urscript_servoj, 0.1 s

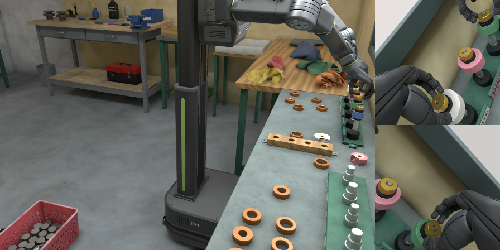R joints 94 18 -123 85 53 -48 86, 609 -53 142, 0 -1 -100, 100 7 0, 31, tips 13 17 105, 20 61 105, 5 61 105, -8 34 53, -18 33 48. L joints 95 35 -125 86 70 -27 42, 606 146 138, -2 1 -100, -89 45 2, 32, tips 12 -17 105, 20 -62 106, 5 -61 105, -9 -35 52, -18 -33 47. Torso joints 779. Base. Camera 442 -1351 563, -35 83 -43, 92 39 0
servoj([1.6492, 0.3173, -2.1467, 1.4799, 0.9323, -0.8337, 1.5071]) # right
rq_move(156) # right
set_thumb([0.013, 0.017, 0.105]) # right
set_index([0.020, 0.061, 0.105]) # right
set_middle([0.005, 0.061, 0.105]) # right
set_ring([-0.008, 0.034, 0.053]) # right
set_little([-0.018, 0.033, 0.048]) # right
servoj([1.6602, 0.6100, -2.1749, 1.5034, 1.2257, -0.4774, 0.7251]) # left
rq_move(154) # left
set_thumb([0.012, -0.017, 0.105]) # left
set_index([0.020, -0.062, 0.106]) # left
set_middle([0.005, -0.061, 0.105]) # left
set_ring([-0.009, -0.035, 0.052]) # left
set_little([-0.018, -0.033, 0.047]) # left
set_torso([0.779])
set_base([0.000, 0.000, 0.0000])

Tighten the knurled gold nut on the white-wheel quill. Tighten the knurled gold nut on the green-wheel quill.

servoj([1.6719, 0.3844, -2.2026, 1.4250, 1.2544, -0.4412, 0.7727]) # right
set_ring([-0.008, 0.034, 0.054]) # right
set_little([-0.018, 0.033, 0.050]) # right
servoj([1.5517, 0.5835, -1.9934, 1.5703, 0.8372, -0.9225, 1.4376]) # left
rq_move(153) # left
set_middle([0.005, -0.062, 0.105]) # left
set_ring([-0.009, -0.035, 0.053]) # left
set_little([-0.018, -0.033, 0.049]) # left
set_base([0.000, 0.000, -0.0001])
